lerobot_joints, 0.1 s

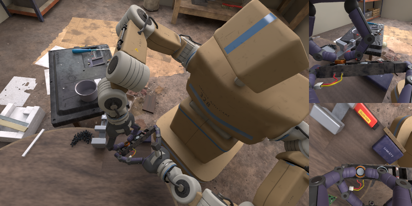R joints 149 10 -111 74 -73 42 -25, 530 -113 594, 0 21 -98, -100 -3 0, 14, tips 0 -16 130, 0 15 130. L joints 90 10 -47 89 -65 0 152, 492 -103 586, 1 -91 -40, -100 -1 0, 126, tips 0 88 137, 0 -85 138. Torso joints 13. Camera 624 52 1121, -45 -37 -82, -76 64 13
{"right_j1.pos": 149.0, "right_j2.pos": 10.4, "right_j3.pos": -111.1, "right_j4.pos": 73.7, "right_j5.pos": -73.4, "right_j6.pos": 41.5, "right_j7.pos": -25.1, "right_grip.pos": 11, "right_thumb_x.pos": 0.0, "right_thumb_y.pos": -16.1, "right_thumb_z.pos": 130.3, "right_index_x.pos": 0.0, "right_index_y.pos": 14.9, "right_index_z.pos": 130.4, "left_j1.pos": 89.7, "left_j2.pos": 10.4, "left_j3.pos": -46.7, "left_j4.pos": 89.2, "left_j5.pos": -64.6, "left_j6.pos": -0.2, "left_j7.pos": 152.3, "left_grip.pos": 100, "left_thumb_x.pos": 0.0, "left_thumb_y.pos": 88.2, "left_thumb_z.pos": 137.1, "left_index_x.pos": 0.0, "left_index_y.pos": -84.8, "left_index_z.pos": 137.8, "t1.pos": 13.2}

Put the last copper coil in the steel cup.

{"right_j1.pos": 150.7, "right_j2.pos": 11.5, "right_j3.pos": -112.2, "right_j4.pos": 73.1, "right_j5.pos": -74.6, "right_j6.pos": 43.4, "right_j7.pos": -27.5, "right_grip.pos": 0, "right_thumb_x.pos": 0.0, "right_thumb_y.pos": -13.1, "right_thumb_z.pos": 128.9, "right_index_x.pos": 0.0, "right_index_y.pos": 10.5, "right_index_z.pos": 128.5, "left_j1.pos": 89.7, "left_j2.pos": 10.4, "left_j3.pos": -46.7, "left_j4.pos": 89.2, "left_j5.pos": -64.6, "left_j6.pos": -0.2, "left_j7.pos": 152.3, "left_grip.pos": 100, "left_thumb_x.pos": 0.0, "left_thumb_y.pos": 53.4, "left_thumb_z.pos": 148.9, "left_index_x.pos": 0.0, "left_index_y.pos": -29.7, "left_index_z.pos": 147.9, "t1.pos": 13.2}
